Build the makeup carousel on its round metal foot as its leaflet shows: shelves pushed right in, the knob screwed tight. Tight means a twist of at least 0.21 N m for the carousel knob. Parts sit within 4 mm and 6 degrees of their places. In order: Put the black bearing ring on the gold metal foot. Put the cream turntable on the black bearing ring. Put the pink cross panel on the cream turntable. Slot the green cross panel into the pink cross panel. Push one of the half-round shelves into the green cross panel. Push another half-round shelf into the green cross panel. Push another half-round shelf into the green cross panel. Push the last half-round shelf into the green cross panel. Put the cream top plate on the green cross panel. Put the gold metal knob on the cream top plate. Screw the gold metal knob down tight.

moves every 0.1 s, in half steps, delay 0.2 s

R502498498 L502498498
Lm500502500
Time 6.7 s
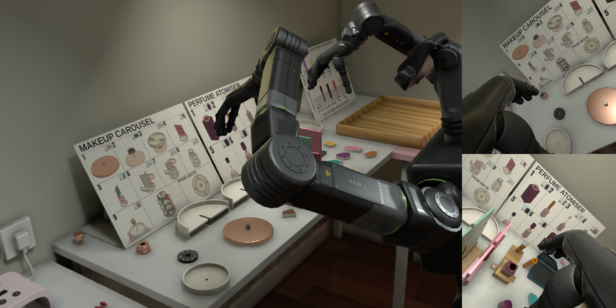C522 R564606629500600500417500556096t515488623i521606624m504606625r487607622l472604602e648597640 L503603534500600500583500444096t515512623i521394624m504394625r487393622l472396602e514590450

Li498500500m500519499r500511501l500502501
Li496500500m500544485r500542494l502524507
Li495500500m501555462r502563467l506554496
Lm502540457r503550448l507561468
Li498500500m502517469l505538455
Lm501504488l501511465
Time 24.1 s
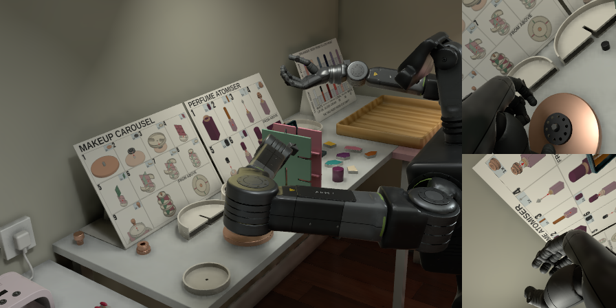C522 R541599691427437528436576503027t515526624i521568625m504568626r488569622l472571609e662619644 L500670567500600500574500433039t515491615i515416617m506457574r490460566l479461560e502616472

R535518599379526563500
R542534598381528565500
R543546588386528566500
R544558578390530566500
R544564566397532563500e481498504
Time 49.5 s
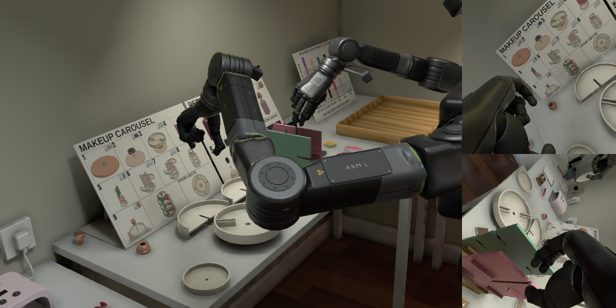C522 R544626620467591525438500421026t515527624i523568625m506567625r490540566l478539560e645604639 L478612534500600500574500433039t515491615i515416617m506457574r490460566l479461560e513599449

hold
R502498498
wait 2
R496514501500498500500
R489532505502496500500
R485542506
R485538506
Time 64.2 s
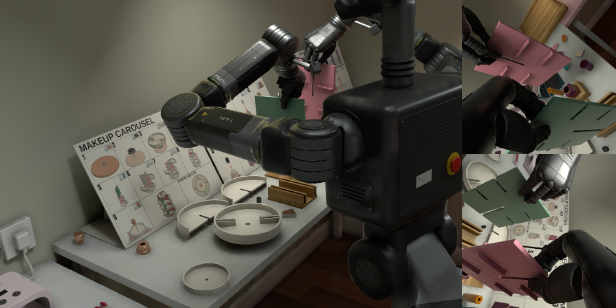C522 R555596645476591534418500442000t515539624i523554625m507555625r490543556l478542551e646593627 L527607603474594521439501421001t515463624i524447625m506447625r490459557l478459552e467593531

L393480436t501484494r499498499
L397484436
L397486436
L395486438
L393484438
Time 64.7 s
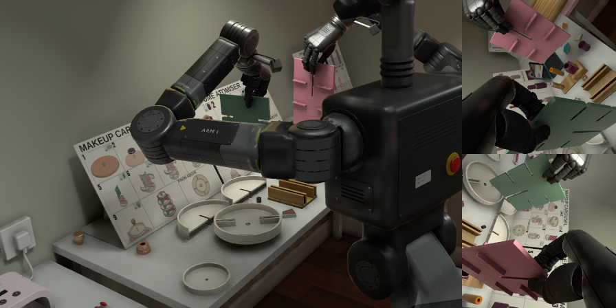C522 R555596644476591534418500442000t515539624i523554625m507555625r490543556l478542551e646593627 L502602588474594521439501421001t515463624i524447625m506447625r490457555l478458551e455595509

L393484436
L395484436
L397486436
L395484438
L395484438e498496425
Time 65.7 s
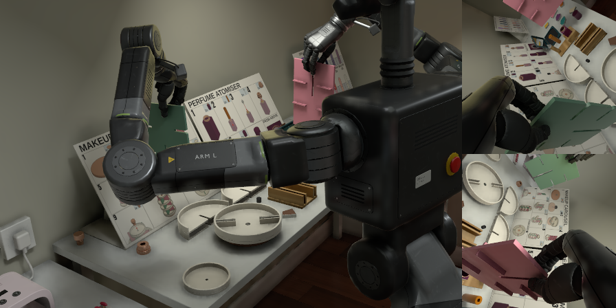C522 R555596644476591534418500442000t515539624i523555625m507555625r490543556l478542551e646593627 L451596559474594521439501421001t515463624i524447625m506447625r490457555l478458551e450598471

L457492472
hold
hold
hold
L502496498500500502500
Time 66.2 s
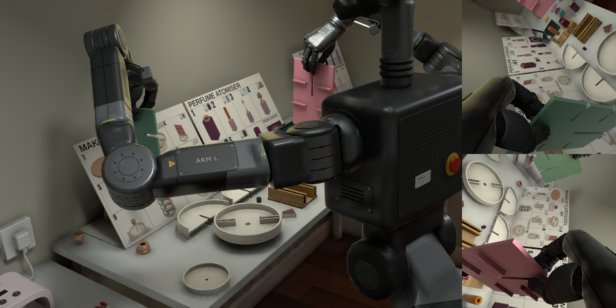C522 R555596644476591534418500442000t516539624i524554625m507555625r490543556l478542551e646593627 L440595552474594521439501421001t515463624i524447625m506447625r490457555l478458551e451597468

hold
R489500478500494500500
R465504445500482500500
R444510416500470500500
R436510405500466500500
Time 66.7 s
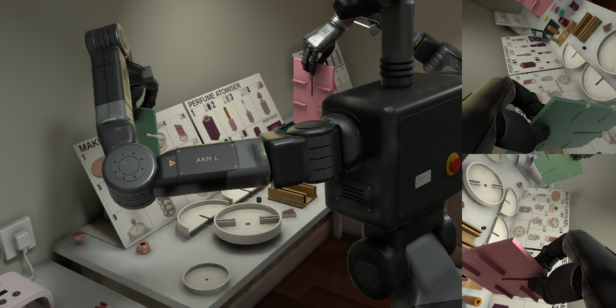C522 R552596640475591533421500439000t516539624i524554625m507555625r490543556l478542551e644593628 L440595552473594521439500421001t515463624i524447625m506447625r490457555l478458551e451597468

R436512405500466500500
R436510405500466502500e438500512
R438512405500466502500
R438510405500466502500
R438512405500466500500
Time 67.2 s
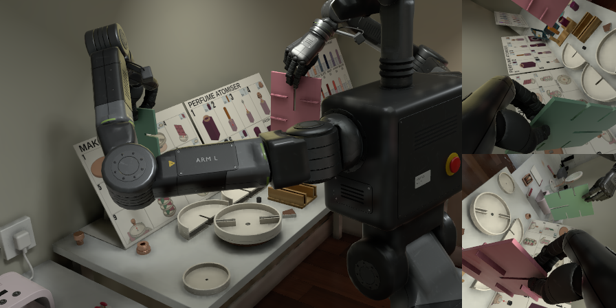C522 R536600618466591525441500419000t516539624i524554625m507555625r490543556l478542551e629594631 L440595552473594521439500421001t515463624i524447625m506447625r490457555l478458551e451597468

R436510407500466500500
R436512405500466502500
R436512405498466502500e408502492
R438512407498466502500 Le500496498
R438510407500466502500
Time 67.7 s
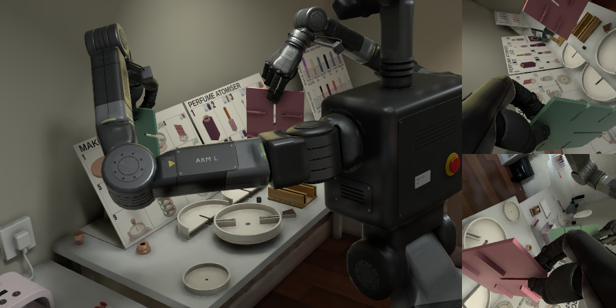C522 R520603595460591514466500406000t516539624i524554625m507555625r490543556l478542551e608596631 L440595552473594521439500421001t515463624i524447625m506447625r490457555l478458551e451597468

R437512409500466502500
R438520407500464500500 Lt503484494i497509496m500508496
R444536418500466500500
R458558436500472502500
R477576463500480502500
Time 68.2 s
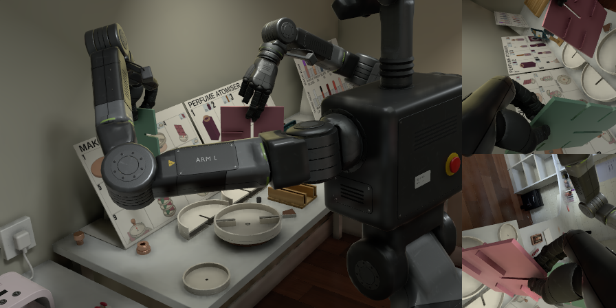C522 R504608573458591502495500400000t516539624i524554625m507555625r490543556l478542551e585597624 L440595552473594521439500421001t515463624i523447625m506447625r490457555l478458551e451597468

R494580485500488502500e495548493
R503562496t501517493i498493496m499491495e506534499
R506532501
R504506499
hold
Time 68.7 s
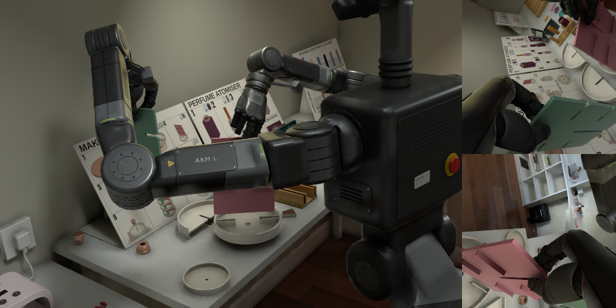C522 R501624568458591498504500400000t516539624i523555625m506555625r490543556l478542551e582606622 L440595552473594521439500421001t515463624i523447625m506447625r490457555l478458551e451597468

hold
hold
hold
hold
R506496503
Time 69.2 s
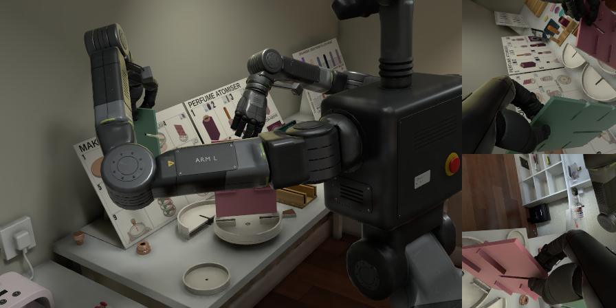C522 R500625568458591498504500400000t516539624i523555624m506555625r490543556l478542551e582606622 L440595552473594521439500421001t515463624i523447625m506447625r490457555l478458551e451597468

hold
hold
hold
hold
hold
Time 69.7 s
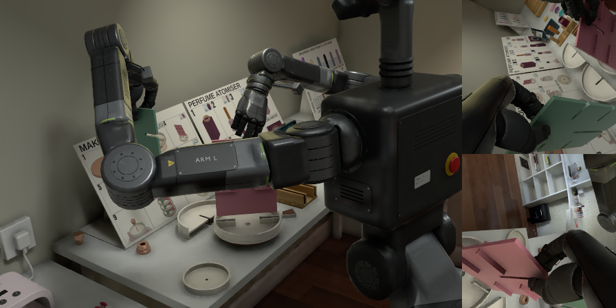C522 R501624568458591498504500400000t516539624i523555624m506555625r490543556l478542551e583606622 L440595552473594521439500421001t515463624i523447625m506447625r490457555l478458551e451597468

hold
hold
hold
hold
R503502494504502501500
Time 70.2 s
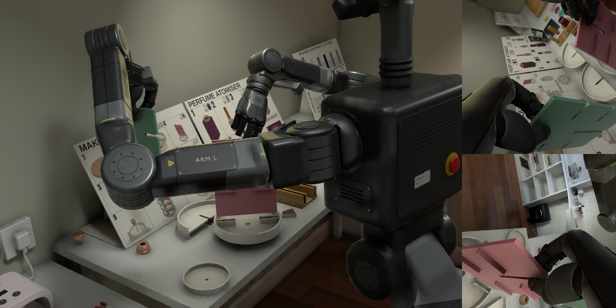C522 R501625568458591498504500400000t516539624i523555624m506555625r490543556l478542551e583606622 L440595552473594521439500421001t515463624i523447625m506447625r490457555l478458551e451597468

R503506492508506499500
R503508492
R504506497
R504506499
R504504499
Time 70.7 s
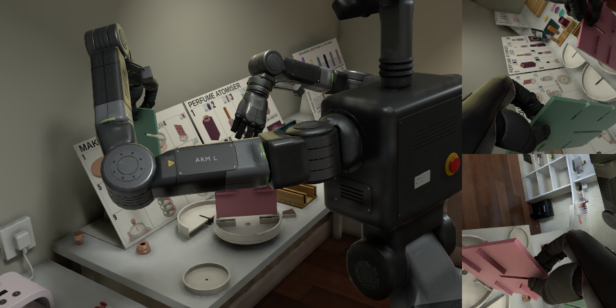C522 R501626567458591502502503400000t516539624i523555624m506555625r490543556l478542551e582606622 L440595552473594521439500421001t515463624i523447625m506447625r490457555l478458551e451597468

R504504499
R504504501
R504506501
R502508500
R502510498
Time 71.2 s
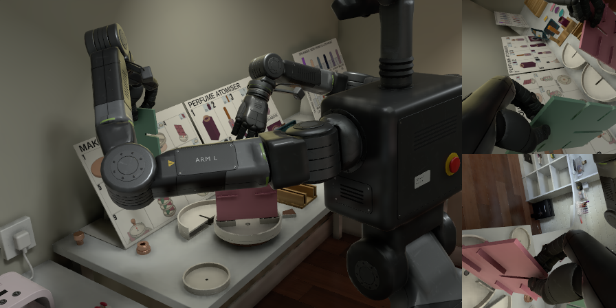C522 R501628567458591502502503400000t516539624i523555624m506555625r490543556l478542551e583607622 L440595552473594521439500421001t515463624i523447625m506447625r490457555l478458551e451597468

R504512499
R504514499 Lt501484494i498508497
R504514501
R504508501
hold
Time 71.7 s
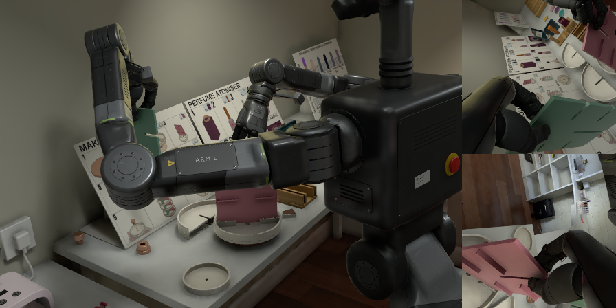C522 R501632567458591502502503400000t516540624i523555624m506555625r490543556l478542551e583609622 L440595552473594521439500421001t515463624i523447625m506447625r490457555l478458551e451597468

hold
hold
hold
R504498499
R504500499
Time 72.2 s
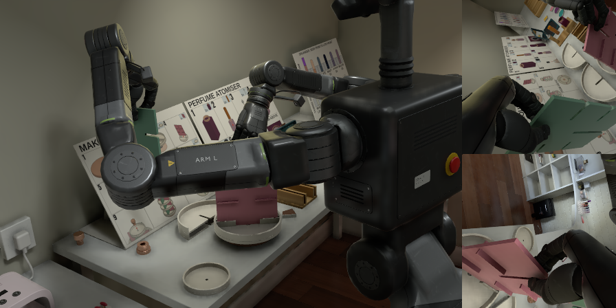C522 R501632567458591502502503400000t516539624i523555624m506555624r490543556l478542551e583610622 L440595552473594521439500421001t515463624i523447625m506447625r490457555l478458551e451597468

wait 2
R502500500t500509497i499497499m500495498
Rt501500500i500501500m500500501
Rt500499500m500501500
Rt500499500i500502500m500502500
Rt500498500i500502500m500502499
Rt500498500i500503500m500503500
Rt500491500i500509500m500508500r500498503l501498502
Rt500490500i500509501m500509501r501497504l501498503
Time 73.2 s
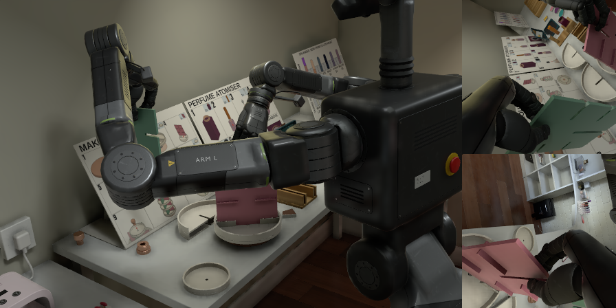C522 R501633567458591502502503400006t515537624i523557625m507557625r490543556l478542551e583610622 L440595552473594521439500421001t515463624i523447625m506447625r490457555l478458551e451597468

Rr500498507l501498505
Rl500499504
Rr500499503
Rr500500502l500500502
R506490499r500500502l501500502
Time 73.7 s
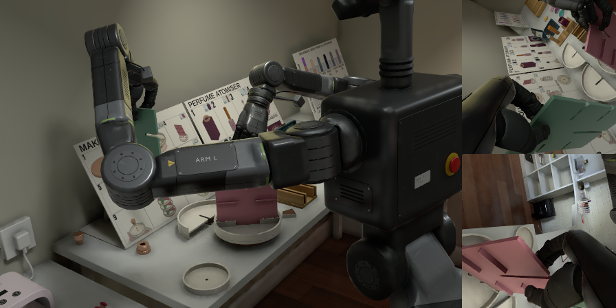C522 R501633567458591502502503400025t515527624i523567625m507567625r490540563l478539557e583610622 L440595552473594521439500421001t515463624i523447625m506447625r490457555l478458551e451597468

R512478498r500500502
R520460499l501500502
R529442498r500500501l500500501
R526444499
R518466498
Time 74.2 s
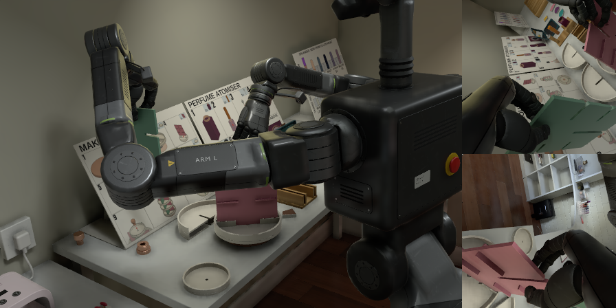C522 R503628567458591502502503400026t515526624i523567626m507567625r490540566l479539559e584607623 L440595552473594521439500421001t515463624i523447625m506447625r490457555l478458551e451597468

hold
hold
hold
hold
R517470510e509476507 L504452501500506500500
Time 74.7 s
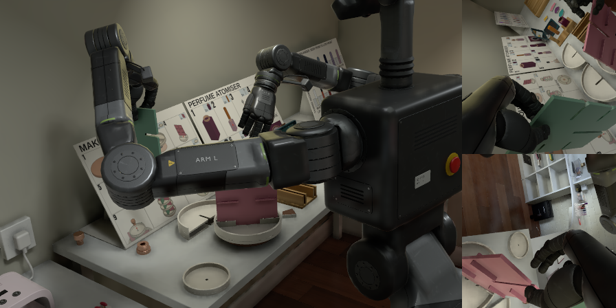C522 R505623567458591502502503400026t515526624i523567626m507567625r490540566l478539560e585605624 L440595552473594521439500421001t515463624i523447625m506447625r490457555l478458551e451597468

R533444525 L506408499502512500500
R559442546 L516376502502518502500
R577468559 L530382504502524502500
R586488566 L558406508502530502500e503446551
R586498566 L582432509504536501500e504456529
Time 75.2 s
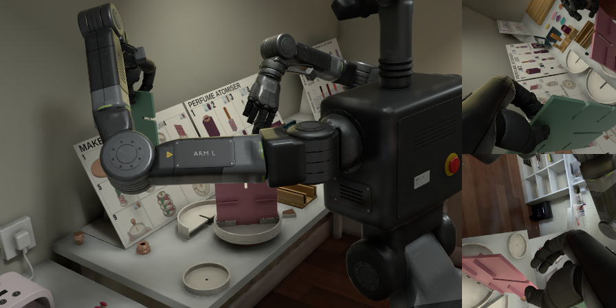C522 R512615572458591502502503400026t515526624i523567626m507567625r490540566l478539560e593601627 L441579552475594524433501426001t515463624i523447625m506447625r490457555l478458551e450588479

R586504566 L602462509504540501500e504474519
R582510563 L611480513504542501500e503490525
R570534553 L617492515502542500500e502498531
R551554539 L619496518502542500500
R528548520 L617498517504540499500
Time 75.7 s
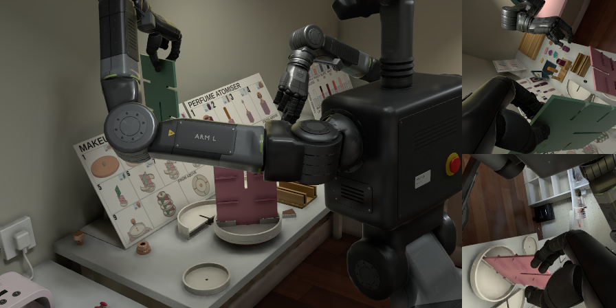C522 R532615588458591502501503400026t515526624i523567626m507567625r490540566l478539560e616605631 L462568555483593533413502450001t515463624i523447625m506447625r490457555l478458551e451582486

L619498516504542499500
L617500515504542499500
L611506513504540499500
R502498498 L587528511502532498500
L559546508502524498500
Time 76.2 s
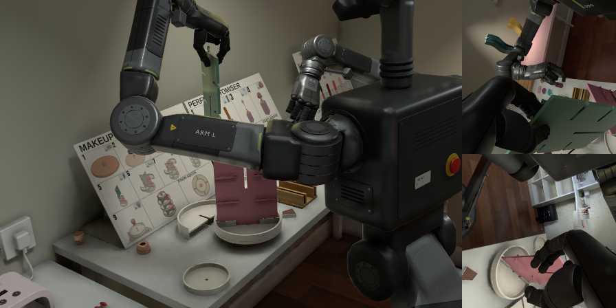C522 R537623592458591502502503400026t515526624i523567626m507567625r490540566l478539560e620609631 L490568560496592539402503482001t515463624i523447625m506447625r490457555l478458551e453583498

L528538504
hold
L501498496500502500500
hold
hold
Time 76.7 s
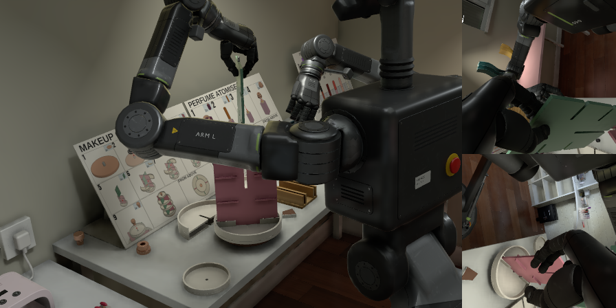C522 R537623592458591502502503400026t515526624i523567626m507567625r490540566l478539560e620609631 L501575562502592540400504496001t515463624i523447625m506447625r490457555l478458551e453588501

hold
hold
hold
R500498498 L502498498
R498498498
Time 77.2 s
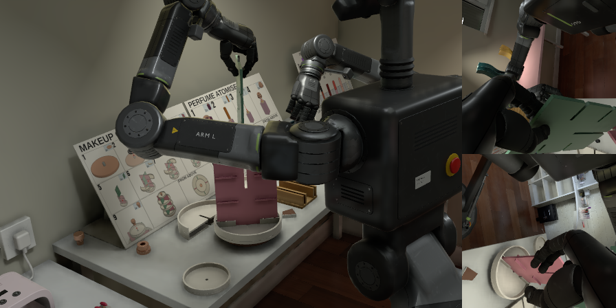C522 R537623592458591502502503400026t515526624i523567626m507567625r490540566l478539560e620609631 L501575562502592540400504497001t515463624i523447625m506447625r490457555l478458551e453588501

hold
hold
hold
L504504499504500499500
L506510499
